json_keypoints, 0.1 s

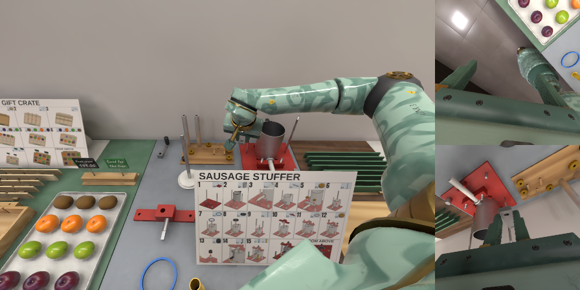R 474 -345 218, 31 -31 -90, 72 69 1, 22. L 301 443 342, 0 0 -100, 0 -100 0, 110. Base. Camera 117 -40 625, 63 -36 -69, -49 -87 0
{"right": {"points": [436.2, -307.2, 325.3, 458.8, -359.1, 217.5, 489.0, -330.3, 218.0]}, "left": {"points": [300.3, 443.3, 462.2, 300.8, 377.8, 342.4, 300.9, 507.8, 341.9]}, "base": [0.0, 0.0, 0.000]}

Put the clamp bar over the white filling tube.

{"right": {"points": [417.0, -317.9, 342.4, 428.8, -369.6, 234.3, 447.3, -361.9, 234.5]}, "left": {"points": [300.0, 443.0, 462.4, 300.6, 377.6, 342.7, 300.7, 507.6, 342.2]}}
